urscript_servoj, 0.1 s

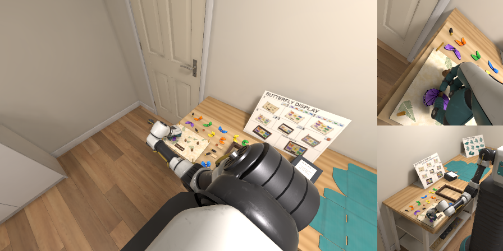R joints 19 4 70 -32 -83 85, 478 -361 26, 2 2 -100, 12 -99 -2, 5, tips 17 33 106, 18 62 108, 6 44 64, -10 42 58, -22 42 52. Torso joints 439. Base. Head -46 49. Camera 47 -60 739, 46 -47 -75, -72 -70 0
servoj([0.3266, 0.0625, 1.2131, -0.5654, -1.4428, 1.4907])
rq_move(242)
set_thumb([0.017, 0.033, 0.106])
set_index([0.018, 0.062, 0.108])
set_middle([0.006, 0.044, 0.064])
set_ring([-0.010, 0.042, 0.058])
set_little([-0.022, 0.042, 0.052])
set_torso([0.439])
set_base([0.000, 0.000, 0.0000])
set_head([-0.7995, 0.8488])

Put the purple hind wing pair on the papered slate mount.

rq_move(255)
set_thumb([0.017, 0.035, 0.105])
set_index([0.018, 0.060, 0.107])
set_middle([0.006, 0.044, 0.065])
set_ring([-0.011, 0.041, 0.057])
set_base([0.000, 0.000, 0.0006])
